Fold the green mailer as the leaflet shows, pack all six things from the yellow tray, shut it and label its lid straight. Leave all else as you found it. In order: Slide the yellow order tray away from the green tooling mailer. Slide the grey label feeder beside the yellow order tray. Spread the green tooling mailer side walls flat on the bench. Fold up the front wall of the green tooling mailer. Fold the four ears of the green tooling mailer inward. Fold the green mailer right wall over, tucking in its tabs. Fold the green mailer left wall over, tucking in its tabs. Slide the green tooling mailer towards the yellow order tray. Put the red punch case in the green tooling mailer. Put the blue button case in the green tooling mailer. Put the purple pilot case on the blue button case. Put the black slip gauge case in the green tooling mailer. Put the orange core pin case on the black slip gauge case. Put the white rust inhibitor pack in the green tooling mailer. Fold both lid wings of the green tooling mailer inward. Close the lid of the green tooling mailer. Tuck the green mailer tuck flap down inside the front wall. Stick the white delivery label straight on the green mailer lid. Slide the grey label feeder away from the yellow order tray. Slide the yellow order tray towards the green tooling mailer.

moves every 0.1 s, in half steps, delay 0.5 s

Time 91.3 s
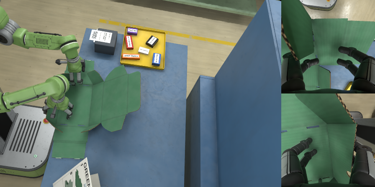C558 R440804400490600501401490511078t519451646i518545647m482545646r482459646e374750376 L460803453514599499503500600060t518531631i518456646m482469630r482531630e378753474

Rr500484501 Li500504494
Rr500484501 Li500503494
Rt499506500r500483501 L502500499
Li500501498
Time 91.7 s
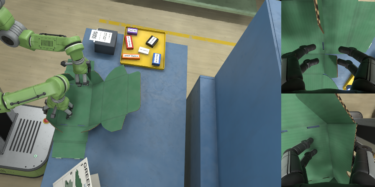C558 R440804400490599501401490510073t519456646i518545647m482544646r482459646e374750376 L468797447517599500503500600054t518532631i518462640m482469630r482532630e386752471

Rt500507500i500485500m500486500r500483501
Ri500486502m500484500
Ri500487501
Rt500506500i500487501
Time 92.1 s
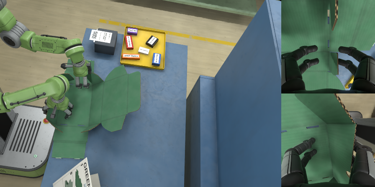C558 R440804400490599502401490510070t519459646i518545647m482544647r482458646e374750376 L469796443517599500503500600048t518532631i518467632m482469630r482532630e388752470

Ri500486499
Ri500486499
Ri500485498
hold
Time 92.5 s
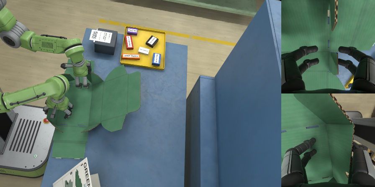C558 R440804400490599502401489511057t518461647i518533648m482533647r482458646e374750376 L469796443517599500503500600048t518532631i518468630m482469630r482532630e388752470

Ri500491498m500498500
Ri500491498
Ri500490497
Ri500489497
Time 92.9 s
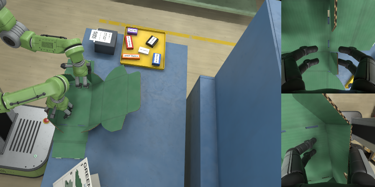C558 R440804400489599502401489511042t518462647i518520648m482529647r482457646e374750376 L468796443517598500503500600048t518532631i518468630m482469630r482532630e388752470

Ri500489496
Lm500508504r500492504
hold
Lm500512500r500489500
